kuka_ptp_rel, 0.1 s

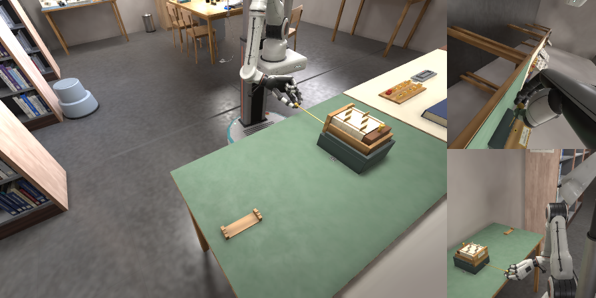R joints 53 36 129 -79 -88 -40, 504 -147 861, 93 13 -35, -17 98 -9, 10, tips 21 50 176, 33 77 178, 10 84 177, -14 61 79, -31 59 72. Torso joints 518. Base. Camera 1249 -835 1492, -67 24 -70, 39 92 -6

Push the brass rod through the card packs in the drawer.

PTP_REL {A1 0.01, A2 -0.12, A3 -0.38, A4 0.34, A5 -1.32, A6 0.52}
GRIP(0.0)
